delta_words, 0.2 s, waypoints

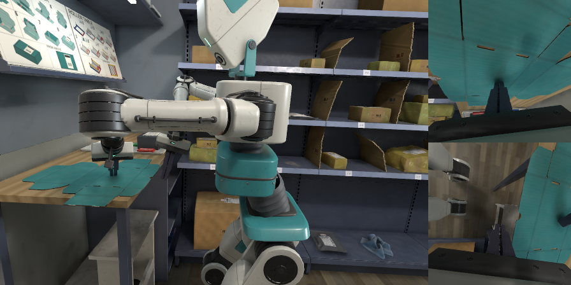R -186 346 898, -24 97 1, -97 -24 2, 3. L -375 320 855, -28 75 60, -92 -2 -40, 2. Base. Camera 339, 1 21 98, 100 -4 0

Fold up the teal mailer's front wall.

R left 1 down 1 tipaway 0 open 3 L right 8 down 11 near 1 tipnear 1 tipright 2 open 5 B500500500
